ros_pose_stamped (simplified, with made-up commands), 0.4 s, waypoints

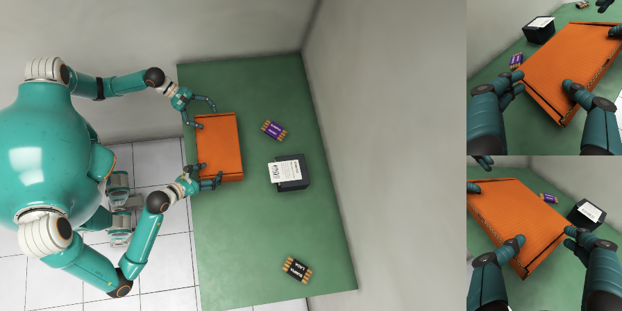R 493 -53 903, 77 47 -44, 62 -70 34, 61, tips 0 -39 145, 12 39 147, -12 39 147. L 506 156 903, 70 -55 -46, -71 -62 -35, 60, tips 0 38 145, 12 -39 147, -12 -39 147. Base. Camera 450 -438 2116, 10 33 -94, 99 -16 5
right_pose: {position: {x: 0.4931, y: -0.0534, z: 0.9032}, orientation: {x: -0.756, y: -0.383, z: -0.528, w: 0.042}}
right_gripper: {position: 0.0609}
right_thumb: {thumb_x: 0.0000, thumb_y: -0.0389, thumb_z: 0.1454}
right_index: {index_x: 0.0115, index_y: 0.0388, index_z: 0.1468}
right_middle: {middle_x: -0.0115, middle_y: 0.0394, middle_z: 0.1467}
left_pose: {position: {x: 0.5058, y: 0.1556, z: 0.9031}, orientation: {x: 0.735, y: -0.433, z: 0.517, w: 0.067}}
left_gripper: {position: 0.0597}
left_thumb: {thumb_x: 0.0000, thumb_y: 0.0377, thumb_z: 0.1449}
left_index: {index_x: 0.0115, index_y: -0.0392, index_z: 0.1466}
left_middle: {middle_x: -0.0115, middle_y: -0.0390, middle_z: 0.1471}
base: {forward: 0.0000, left: 0.0000, turn_left: 0.000}

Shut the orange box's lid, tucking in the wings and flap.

right_pose: {position: {x: 0.5025, y: -0.0658, z: 0.9500}, orientation: {x: -0.738, y: -0.418, z: -0.530, w: 0.001}}
right_gripper: {position: 0.0313}
right_thumb: {thumb_x: 0.0000, thumb_y: -0.0250, thumb_z: 0.1454}
right_index: {index_x: 0.0115, index_y: 0.0254, index_z: 0.1469}
right_middle: {middle_x: -0.0115, middle_y: 0.0260, middle_z: 0.1468}
left_pose: {position: {x: 0.4981, y: 0.1555, z: 0.9517}, orientation: {x: 0.765, y: -0.402, z: 0.495, w: 0.091}}
left_gripper: {position: 0.0280}
left_thumb: {thumb_x: 0.0000, thumb_y: 0.0222, thumb_z: 0.1458}
left_index: {index_x: 0.0115, index_y: -0.0207, index_z: 0.1467}
left_middle: {middle_x: -0.0115, middle_y: -0.0201, middle_z: 0.1472}
base: {forward: -0.0002, left: 0.0000, turn_left: 0.000}
